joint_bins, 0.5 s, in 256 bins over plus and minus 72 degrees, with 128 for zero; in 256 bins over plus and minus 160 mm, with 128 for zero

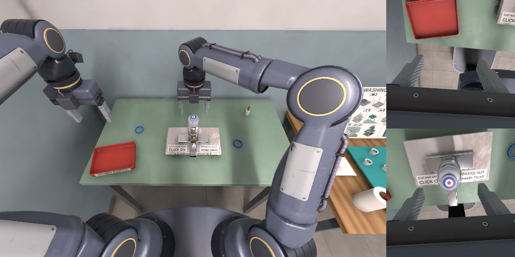R joints -20 39 22 74 -29 84 46, 480 -4 252, 0 0 -100, -2 -100 0, 84. L joints -21 -1 -18 91 -20 90 3, 370 302 333, 0 0 -100, 0 -100 0, 84. Torso joints 506. Base. Head 0 52. Camera 47 1 693, 61 0 -79, 0 -100 0

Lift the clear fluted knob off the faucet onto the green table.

132 133 128 139 124 114 132 195 128 128 128 128 128 128 128 195 128 128 128 128 128 128
